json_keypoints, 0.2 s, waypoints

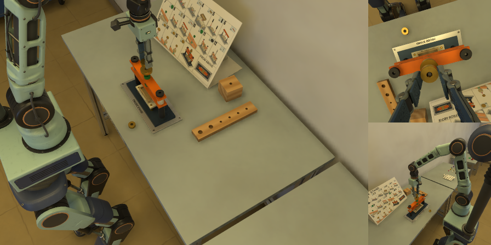R 432 98 237, -1 0 -100, 0 100 0, 34. Base. Camera 70 -792 1168, 29 51 -81, 86 -51 -1
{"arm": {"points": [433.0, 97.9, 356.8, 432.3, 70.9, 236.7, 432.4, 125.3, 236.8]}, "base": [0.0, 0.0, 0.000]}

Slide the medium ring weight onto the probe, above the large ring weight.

{"arm": {"points": [430.4, 97.2, 333.8, 429.9, 74.4, 213.7, 430.0, 120.5, 213.8]}, "base": [0.5, 0.0, 0.000]}
